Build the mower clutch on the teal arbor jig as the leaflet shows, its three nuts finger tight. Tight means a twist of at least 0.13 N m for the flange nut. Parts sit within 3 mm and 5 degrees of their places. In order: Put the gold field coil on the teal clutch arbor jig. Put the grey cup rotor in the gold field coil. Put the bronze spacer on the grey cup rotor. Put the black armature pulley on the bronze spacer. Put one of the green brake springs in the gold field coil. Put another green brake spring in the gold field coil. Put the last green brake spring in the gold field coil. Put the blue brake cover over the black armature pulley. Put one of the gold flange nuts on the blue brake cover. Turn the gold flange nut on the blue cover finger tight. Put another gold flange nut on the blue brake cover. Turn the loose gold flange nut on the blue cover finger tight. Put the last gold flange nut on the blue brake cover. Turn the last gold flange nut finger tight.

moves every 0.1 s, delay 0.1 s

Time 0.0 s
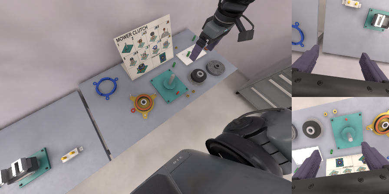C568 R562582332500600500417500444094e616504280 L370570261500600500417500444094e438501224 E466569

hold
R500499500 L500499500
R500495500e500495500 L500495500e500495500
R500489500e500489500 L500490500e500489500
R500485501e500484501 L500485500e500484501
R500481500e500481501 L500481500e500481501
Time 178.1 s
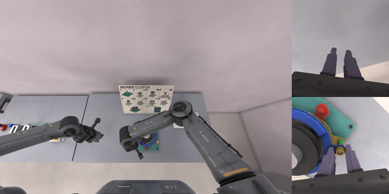C567 R481701242500600500437500422026e542608275 L419688254500600500586500450020e360578233 E500567

R500500500500448500500
R500500500500446500500e488480506
R500500500500445500500e493488503
R500499500500446500500e500500500
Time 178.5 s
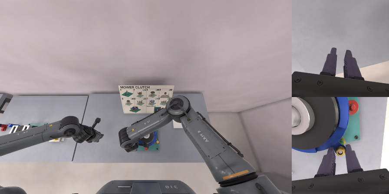C567 R481701242500600500522500402026e537600277 L419688254500600500586500450020e360578233 E500567

R501500500500446500500e501501500
R500500500499445500500e501501500
R499500500500445500500e499499500
R500500500500446500500e499499500
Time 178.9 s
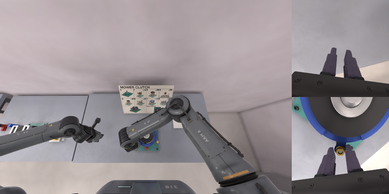C567 R481701242500600500587500450026e537600277 L419688254500600500586500450020e360578233 E500567

R500500500500446500500e500501500
R501500500500446500500e499498501
R501500500500445500500e500500500
R500500500500445500500e500499500
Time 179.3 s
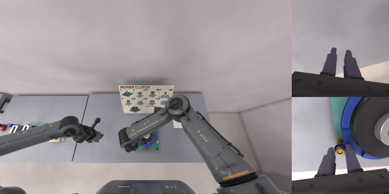C567 R481701242501600500595499531026e537600277 L419688254500600500586500450020e360577233 E500567

R500500500499446500500e500500500
R500500500499446500500e503504499
R500500500500445500500e501501500
R500500500500445501500e500499500
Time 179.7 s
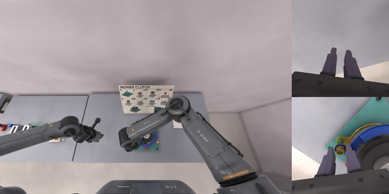C567 R481701242501600500541500591026e537600277 L419688254500600500586500450020e360578233 E500567

R499500500500446500500e501501500
R500500500500446500500e499499500
R500500500499445500500e500500500
R500500501499445500500e500498501
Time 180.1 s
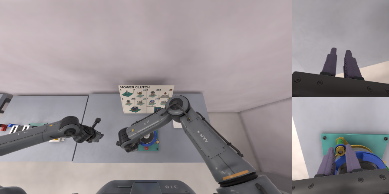C567 R481701242501600500460500592026e537600277 L419688254500600500586500450020e360578233 E500567

R500500500500447500500e500499501
R500500499500451500500e500500500
R500500499500459500474e502502500
R500500501500477500500
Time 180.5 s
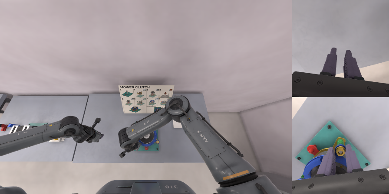C567 R481701242501600500412501548026e536600277 L419688254500600500586500450020e360578233 E500567

hold
hold
R500500500500505500500
R500500500500519500500
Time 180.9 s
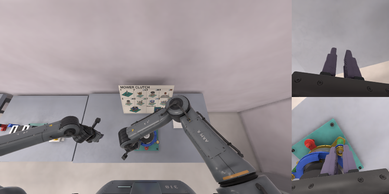C567 R481701242501600500408501539016e537600277 L419688254500600500586500450020e360577233 E500567

R500500500500535500500
R500500500500546500500
R500500500500552500500
R500500500500554500500e506510496
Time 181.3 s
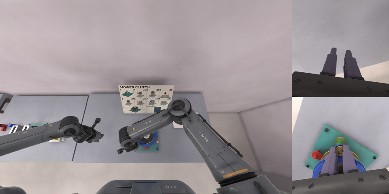C567 R481701242501600500450501586016e541606275 L419688254500600500586500450020e360577233 E500567

R500500500500554500500e502504498
R500500500501555500500e500500500
R500500500501555500500e499498501
R500500500500555500500e500501499
